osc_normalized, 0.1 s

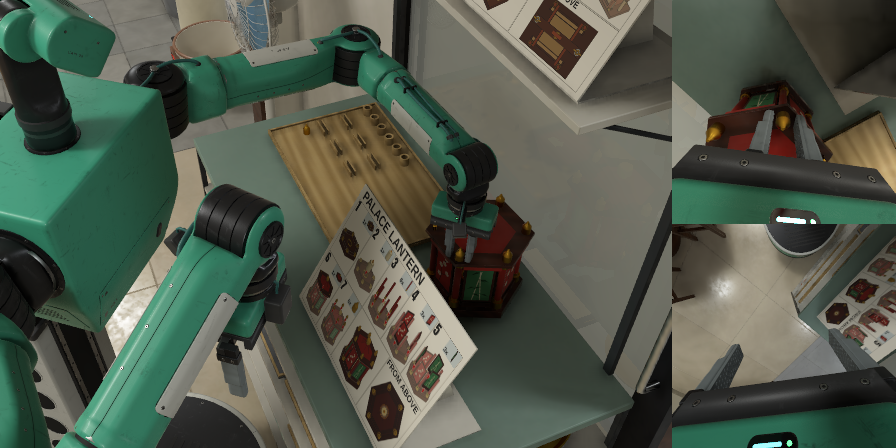R 455 -208 1308, 0 0 -100, 0 100 0, 110. L 631 301 1017, 1 0 -100, -99 12 -1, 27. Base. Camera 733 -708 2064, -23 68 -70, 95 31 -2

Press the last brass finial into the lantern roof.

[0.000, 0.000, 0.000, 0.000, 0.000, 0.000, -1.00, -0.014, 0.014, 0.088, 0.000, 0.000, 0.000, 0.52, 0.000, 0.000, 0.000]
